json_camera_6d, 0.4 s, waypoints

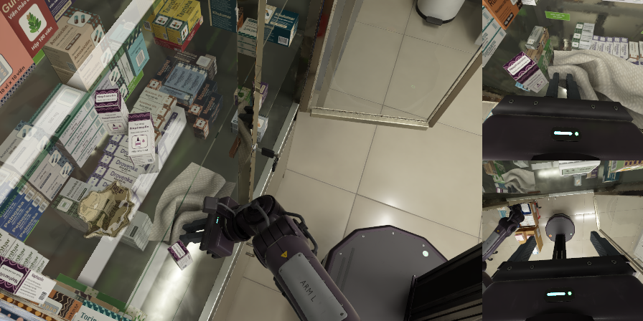R 141 -305 521, 0 48 88, 38 -81 44, 110. L -113 154 843, -77 24 59, 19 -80 57, 14. Camera 833, 0 -48 -88
{"right": {"position": [0.141, -0.305, 0.521], "rotation": [-0.924, -0.335, 0.181, 0.381, -0.813, 0.440], "gripper": 0.110}, "left": {"position": [-0.113, 0.154, 0.843], "rotation": [-0.607, -0.550, -0.574, 0.186, -0.800, 0.570], "gripper": 0.014}}

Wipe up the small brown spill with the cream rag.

{"right": {"position": [0.141, -0.306, 0.521], "rotation": [-0.924, -0.336, 0.181, 0.381, -0.813, 0.440], "gripper": 0.110}, "left": {"position": [-0.110, 0.146, 0.851], "rotation": [-0.613, -0.551, -0.565, 0.192, -0.798, 0.571], "gripper": 0.060}}
